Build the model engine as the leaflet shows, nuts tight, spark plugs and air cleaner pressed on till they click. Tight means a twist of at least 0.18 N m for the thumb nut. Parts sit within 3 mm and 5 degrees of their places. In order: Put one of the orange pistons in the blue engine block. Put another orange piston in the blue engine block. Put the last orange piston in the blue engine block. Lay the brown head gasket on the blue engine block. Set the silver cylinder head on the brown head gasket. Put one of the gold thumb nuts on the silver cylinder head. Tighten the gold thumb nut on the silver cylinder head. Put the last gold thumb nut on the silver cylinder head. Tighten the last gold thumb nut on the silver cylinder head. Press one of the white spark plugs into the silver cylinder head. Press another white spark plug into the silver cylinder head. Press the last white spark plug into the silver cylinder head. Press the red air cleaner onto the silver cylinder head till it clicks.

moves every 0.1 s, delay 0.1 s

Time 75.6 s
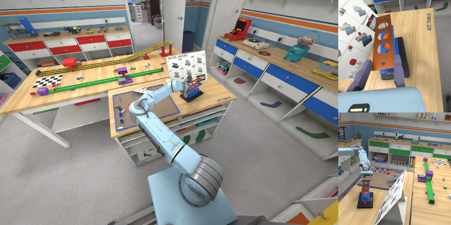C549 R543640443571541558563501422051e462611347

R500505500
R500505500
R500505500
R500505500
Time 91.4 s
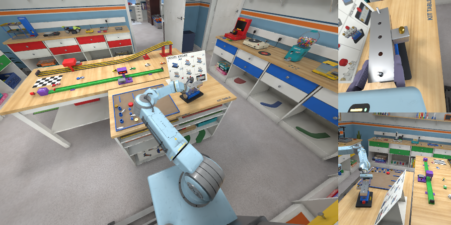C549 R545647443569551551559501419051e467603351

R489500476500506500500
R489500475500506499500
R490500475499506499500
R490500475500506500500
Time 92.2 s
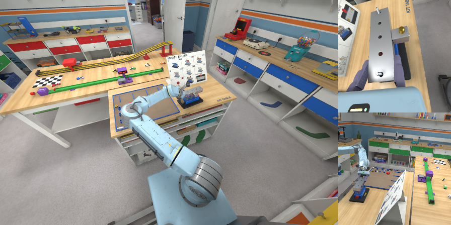C549 R538647425576551540546502411051e454608338

R494500485499504499500
R496500489500503500500
R497500493
hold
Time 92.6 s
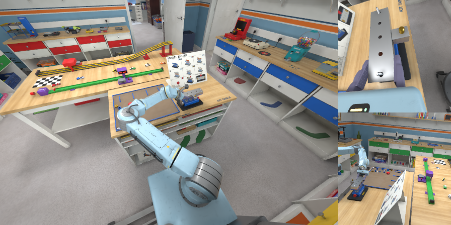C549 R535647419578551536541501409051e451609334

R499500496
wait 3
R500499500500500500500
hold
hold
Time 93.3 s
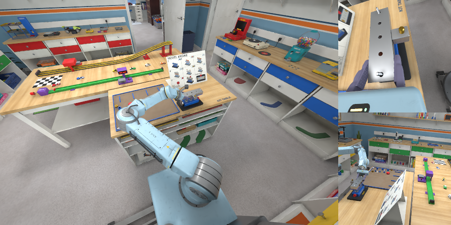C549 R535647419578552536541501409051e451609334

hold
R500500499500500500510
hold
R499500500
hold
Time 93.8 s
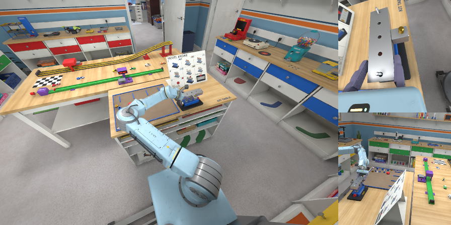C549 R535647419578552536541501409062e451609334

R500500500
R500500498
R500499496500501500500
R500499497
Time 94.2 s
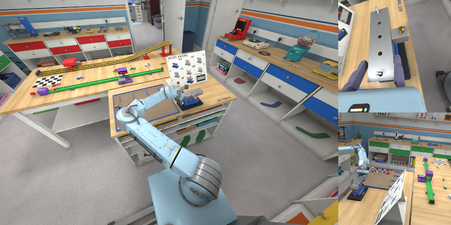C549 R535647419578552536541501409062e451609334

R500500499499501500500
hold
hold
R500495500
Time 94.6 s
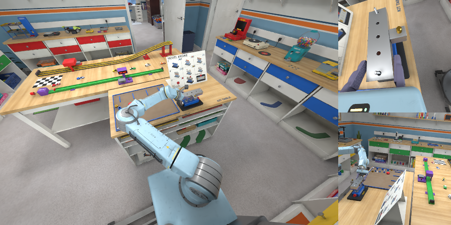C549 R535647418578552534540501408062e451609334

R500489500
R498480499499499500500
R494475498496497501469
R486476495490493504500
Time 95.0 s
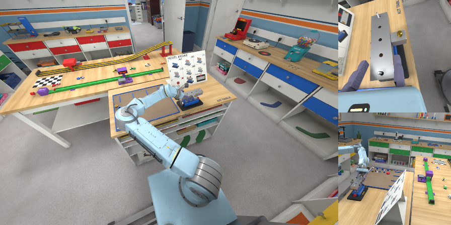C549 R535642418578552534540500408062e451606333

R477481492485488507500
R469487489480482509500
R463493488478478510500
R460497487478475511500
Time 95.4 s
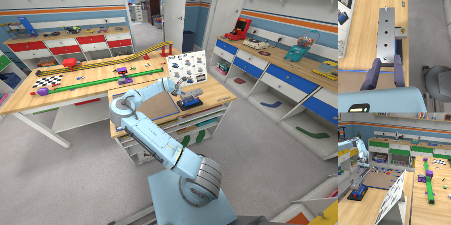C549 R526634414567566535557486419031e453585327

R461501487480474511500e526444485
R461503487482473511500
R460505487484472512500
R459507487486470512500
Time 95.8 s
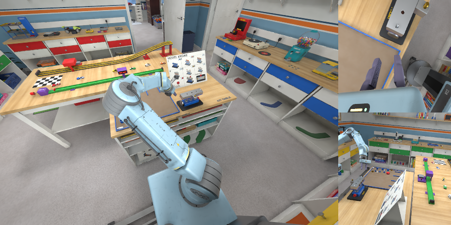C549 R508634408541585533586477454031e463561320

R460509487489469513500
R459511487491468513500
R460511487494468513500
R459513486497468514500
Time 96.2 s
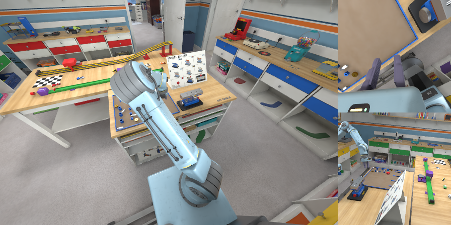C549 R490637402509595529599489502031e477547319

R461514486499468514500
R462514488501470514500
R464515489503472513500
R467516489505474513500
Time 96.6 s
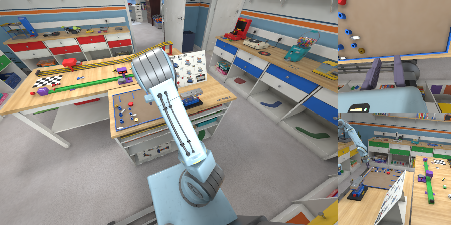C549 R473643396477594524587509549031e491540324

R470515490506477512500
R473515490507479511500
R475516491508481511500
R477516492508483510500
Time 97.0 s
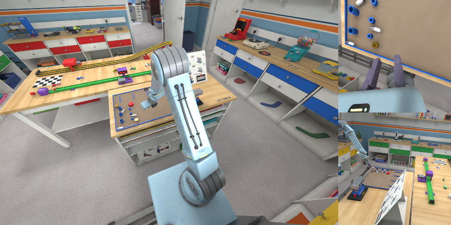C549 R459649391454586519561515578031e502542333

R479515493507485509500
R477517491508484510500e498518519
R476519492510484511500e483520514
R474520491513483511500e477523513
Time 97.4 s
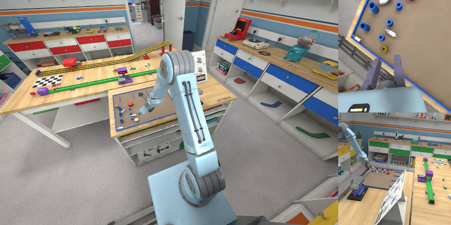C549 R450654388439578516541513590031e506548343

R478518492511486510500e483522513
R485513495508491507500
R492507497505495504500
R497502499
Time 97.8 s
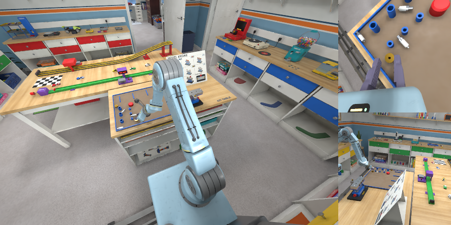C549 R439662384424564513518501598031e499557347

hold
hold
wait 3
R501500500
hold
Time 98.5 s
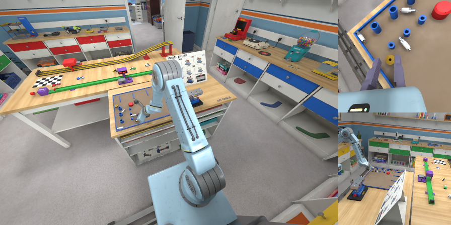C549 R439663384423563513516500599031e498558348

hold
hold
R498501500
R497503500
R495506499
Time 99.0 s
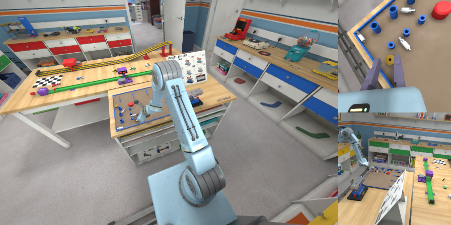C549 R438663384423563513516500599031e498558348

R495509499
R496511500
R499512500
R500510499
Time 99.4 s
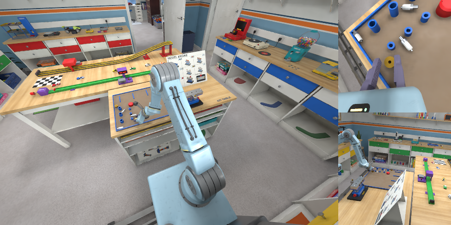C549 R437667384423563513516500599031e496561349

R500506499
R499503499
hold
hold
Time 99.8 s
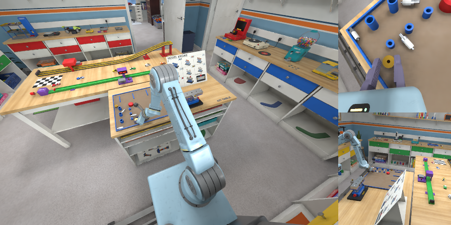C549 R437670384423563513516500599031e495563351

R500500500500500500469
hold
hold
hold
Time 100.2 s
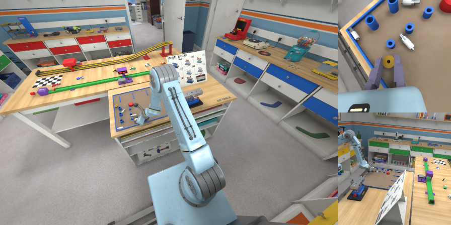C549 R436670384423563513516500599025e495563351

hold
hold
hold
hold
R501495500
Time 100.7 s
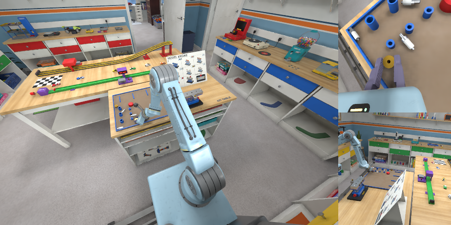C549 R437670384423563513516500599024e495563351

R504490501500501500500
R513485504499504498500
R523482509497509496500
R536481513496515494500
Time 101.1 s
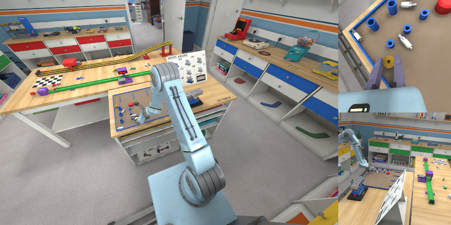C549 R439666384424564514519500598024e497560349

R547482517496519493500
R554483519496521493500
R555484520497523493500
R556484521498524494500
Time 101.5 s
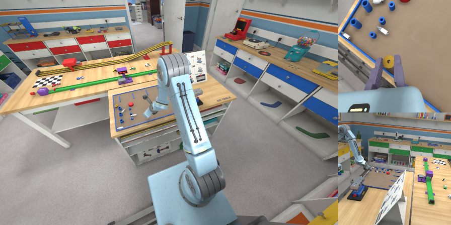C549 R458658391436572529544503590024e505549343

R556483520499524496500
R556483520500524497500
R556482520502524498500
R556483520503524499500
